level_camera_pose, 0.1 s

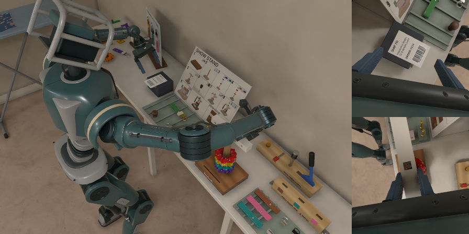R 226 879 737, -29 88 38, 80 1 60, 30. L -148 988 1335, 39 86 -32, -64 0 -77, 110. Base. Camera 1932, 0 72 69, 100 1 0
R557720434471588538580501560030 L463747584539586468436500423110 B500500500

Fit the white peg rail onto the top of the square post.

R557721434471588538580500560000
